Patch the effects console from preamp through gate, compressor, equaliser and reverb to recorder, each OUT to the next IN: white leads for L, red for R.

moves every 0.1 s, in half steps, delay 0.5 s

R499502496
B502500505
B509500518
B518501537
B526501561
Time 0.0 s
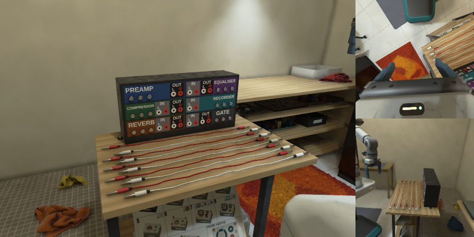C521 R638513418500600499400500508110e610434325

R499504504 B533502579
B537503591
B537503597
R502502498 B533503593
B527503582
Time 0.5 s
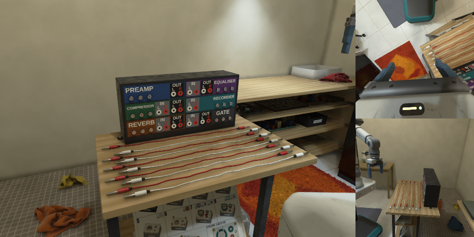C521 R633512425500600500400500503110e609434332

B521508552
R487500495 B508511521
R513500495
R512496491
hold
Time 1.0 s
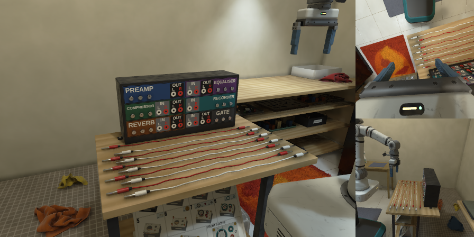C521 R603513447500600499403500477110e602434348

hold
hold
hold
hold
R503500497
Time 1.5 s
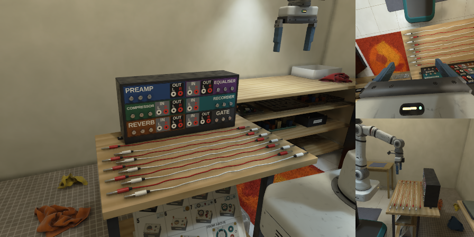C521 R595513449501600499404500473110e601434350

hold
hold
R476504485509498502500 B500500500
R451504472517496504500
R416502453526496509500
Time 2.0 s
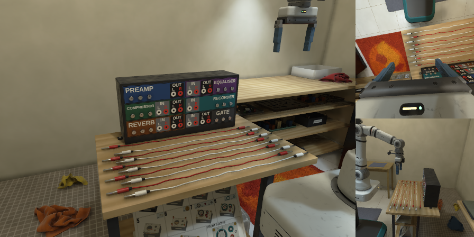C521 R596513449500600499404500473110e601434350

R398500445529496510500
R386500439531494512500
R382500440531494512500
R384500439531494512500
R393500441529494512500
R416500455525494511500
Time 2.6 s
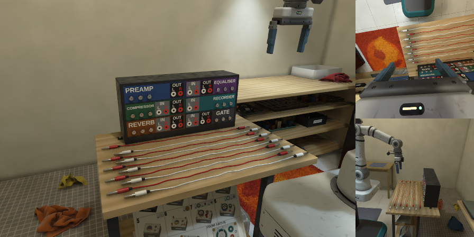C521 R584514443497599512404500471110e602434335

R444500469521496510500
R472500484511498506500
R488500490505498503500
hold
hold
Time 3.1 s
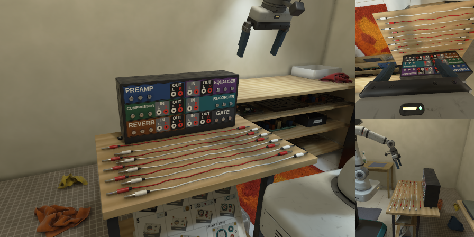C521 R556514429487592537406501466110e613436321

hold
hold
hold
R498500492
R498500490
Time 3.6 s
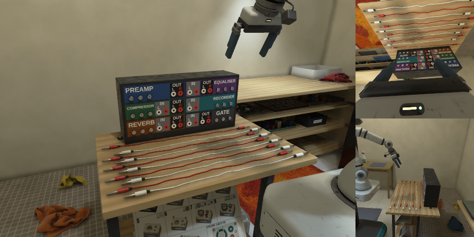C521 R551514427483588544406500465110e615436320

hold
hold
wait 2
R499508494e460496550
R499520494e460508550
R499532496e460520550
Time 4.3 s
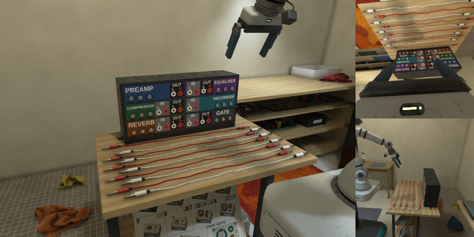C521 R551514426483588544406500465110e616436320

R499542496e460526550
R499552496e458530552
R499554494e458532552
R499548494e460532550
R499544494e462532549
R499544496e462532549
R499544496e462532549
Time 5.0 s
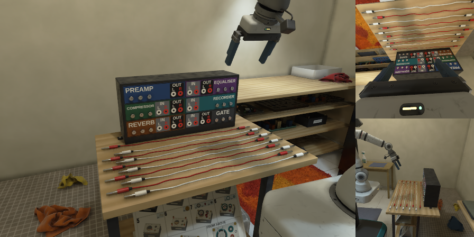C521 R551522426483588544406500465110e615444320

R499542496e461532547
R499542494e463532547
R499544494e463532547
R499544496e463532547
R499544496e463532547
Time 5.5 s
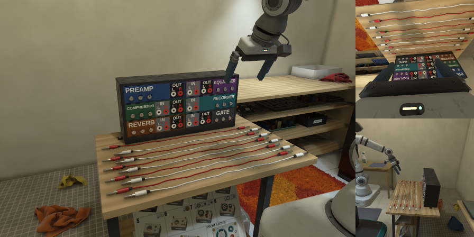C521 R551534426483588544406500465110e615456320

R499542496e463532547
R499542494e463532547
R499540494e465532545
R499542496e465532545
R499542496e465532545
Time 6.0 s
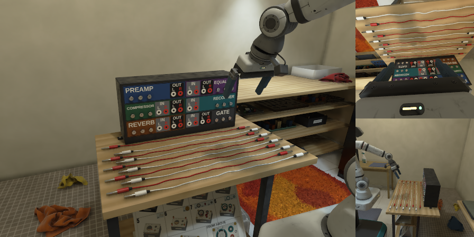C521 R551546426483588544406500465110e615467321

R499536496e464532543
R499524496e468528542
R499512496
hold
hold
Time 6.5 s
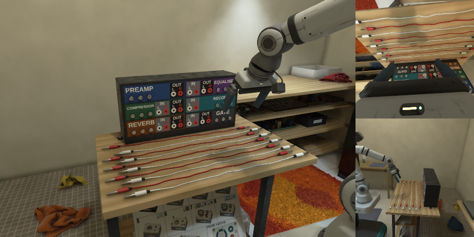C521 R551556426483588544406500465110e615478321

R506506509502508500460
R515512530502516502460
R530522561503524503460
R544530587505530505460
R552538605507534505460
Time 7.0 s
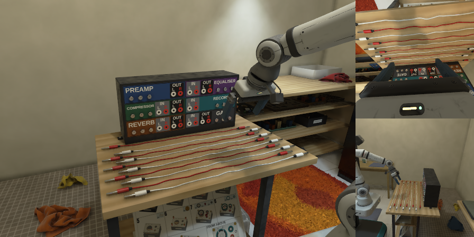C521 R551561426483588544406500465110e615483320

R553542613507534505460
R554546617507534505461
R552548618507534505500
R548552616509536504500
R544556617509536504500
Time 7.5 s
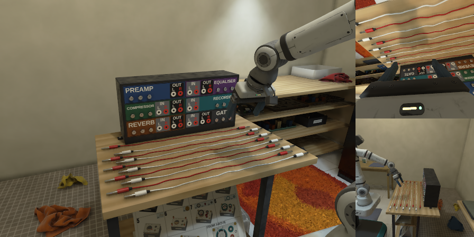C521 R558565440489587548402498482083e606480330

R537562615509534504500
R532564610509534502500
R522560593509536502500
R514554573508534500500
R506538548508526500500
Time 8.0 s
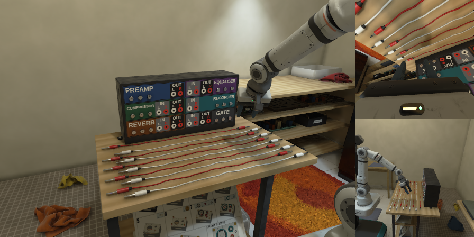C521 R570577470502584554401494512040e596482357

R500524529506518501500
R500512510
R498506502502504500500
hold
hold
